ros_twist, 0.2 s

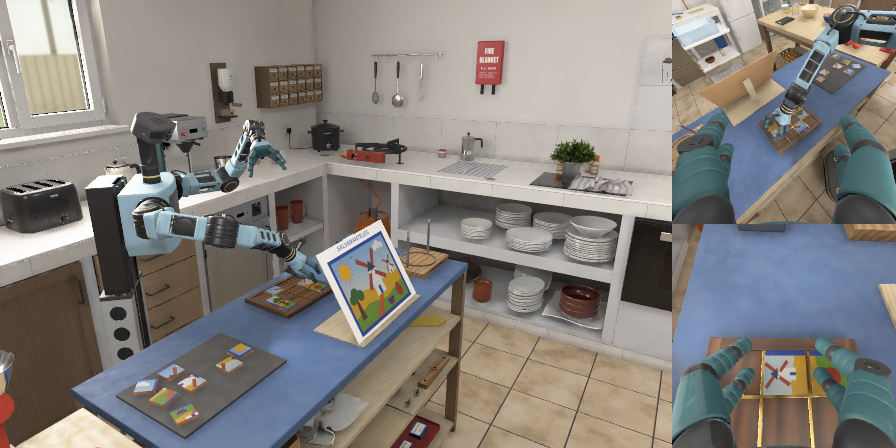R 583 -90 55, 51 38 -77, 67 -74 7, 65, tips 19 -41 131, 19 40 131, -19 42 131, -19 -42 131. L 464 85 436, 15 -80 -57, -99 -9 -13, 112, tips 19 66 131, 19 -66 131, -19 -66 131, -19 66 131. Base. Camera 389 -1820 848, 17 93 -32, 98 -18 -2

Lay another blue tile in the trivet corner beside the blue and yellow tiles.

right_twist: {linear: {x: -0.040, y: -0.063, z: 0.066}, angular: {x: -0.05, y: 0.05, z: 0.00}}
right_gripper: {position: 0.066}
right_thumb: {thumb_x: 0.000, thumb_y: 0.000, thumb_z: 0.000}
right_index: {index_x: 0.000, index_y: 0.000, index_z: 0.000}
right_middle: {middle_x: 0.000, middle_y: 0.000, middle_z: 0.000}
right_ring: {ring_x: 0.000, ring_y: 0.000, ring_z: 0.000}
left_twist: {linear: {x: 0.000, y: 0.000, z: 0.000}, angular: {x: 0.00, y: 0.00, z: 0.00}}
left_gripper: {position: 0.112}
left_thumb: {thumb_x: 0.000, thumb_y: 0.000, thumb_z: 0.000}
left_index: {index_x: 0.000, index_y: 0.000, index_z: 0.000}
left_middle: {middle_x: 0.000, middle_y: 0.000, middle_z: 0.000}
left_ring: {ring_x: 0.000, ring_y: 0.000, ring_z: 0.000}
cmd_vel: {linear: {x: 0.000, y: 0.000}, angular: {z: 0.00}}
